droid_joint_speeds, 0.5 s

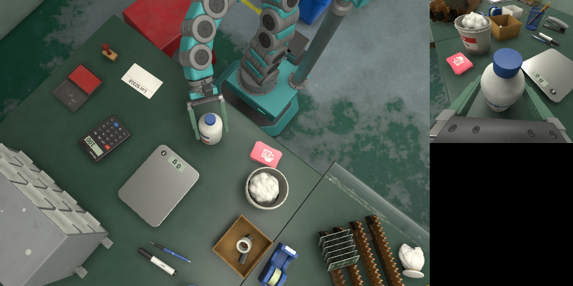R joints 11 -5 14 27 22 21 110, 454 80 81, 46 64 -61, 81 -58 1, 80. Torso joints 188. Camera 662 265 1060, -19 -15 -97, -64 77 0

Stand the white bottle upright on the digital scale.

[0.00, 0.00, 0.00, 0.00, 0.01, 0.00, 0.01, 0.25, 0.000]
